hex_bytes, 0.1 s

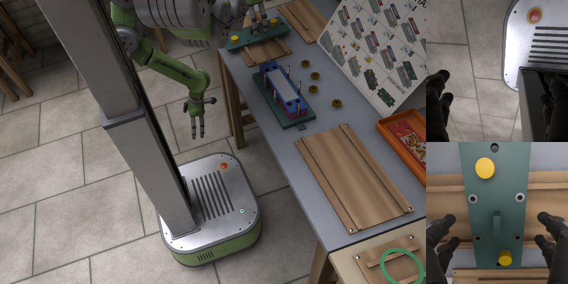R 43 726 1110, 0 100 -1, -29 1 96, 114, tips 19 -65 146, 18 65 147, -18 65 147, -18 -65 146. L -251 1076 953, -27 96 5, 28 12 -95, 126, tips 18 74 147, 18 -74 147, -18 -74 147, -18 74 147. Base. Camera 1601, -12 78 61, 99 15 0

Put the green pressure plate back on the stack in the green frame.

800800800800800800194800800800800800800800800800800800800800800800800800800000800800800800800800800800800800800800800800800
